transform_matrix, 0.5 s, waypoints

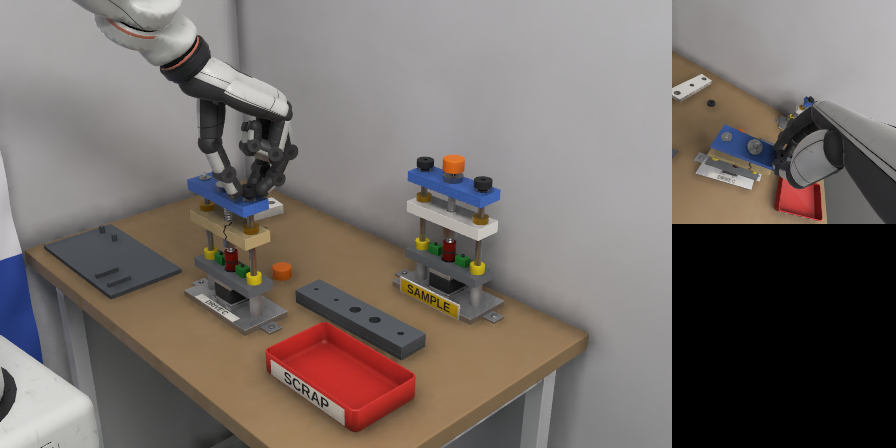R 540 45 219, -1 -1 -100, 96 -28 -1, 14, tips 21 50 175, 34 85 177, 8 86 177, -14 60 80, -31 60 72. Base. Camera -166 -754 651, 67 61 -42, 66 -75 -1
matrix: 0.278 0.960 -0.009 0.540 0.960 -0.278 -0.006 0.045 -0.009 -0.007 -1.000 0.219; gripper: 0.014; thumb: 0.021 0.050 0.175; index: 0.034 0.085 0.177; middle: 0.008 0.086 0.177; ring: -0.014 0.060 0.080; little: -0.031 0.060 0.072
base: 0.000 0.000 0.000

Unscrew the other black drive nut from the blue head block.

matrix: -0.055 0.998 -0.005 0.539 0.998 0.055 -0.002 0.044 -0.001 -0.005 -1.000 0.220; gripper: 0.000; thumb: 0.022 0.070 0.169; index: 0.032 0.074 0.174; middle: 0.008 0.076 0.173; ring: -0.014 0.061 0.079
